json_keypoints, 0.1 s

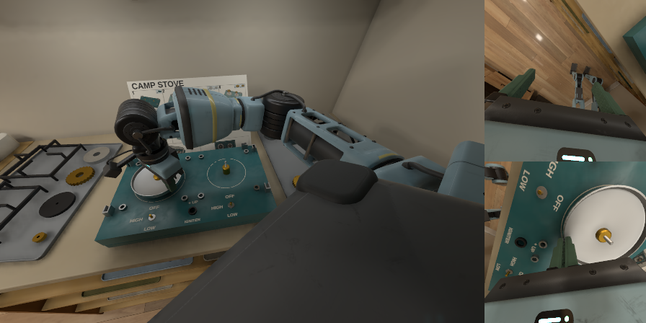R 494 -74 93, 1 1 -100, 97 25 1, 2. L 370 329 243, 0 0 -100, 0 -100 0, 110. Base. Head -41 46. Camera 156 -52 474, 53 -45 -72, -65 -76 0
{"right": {"points": [493.3, -75.1, 213.4, 483.3, -76.7, 93.3, 504.7, -71.2, 93.5]}, "left": {"points": [369.8, 328.7, 363.5, 369.6, 264.0, 243.3, 369.8, 394.0, 243.6]}, "base": [0.0, 0.0, 0.000], "head": [-0.707, 0.801]}

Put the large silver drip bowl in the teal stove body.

{"right": {"points": [492.9, -75.2, 201.4, 484.3, -76.4, 81.3, 503.7, -71.5, 81.5]}, "left": {"points": [369.7, 328.6, 363.5, 369.5, 263.9, 243.3, 369.7, 393.9, 243.6]}, "base": [0.0, 0.1, 0.000]}
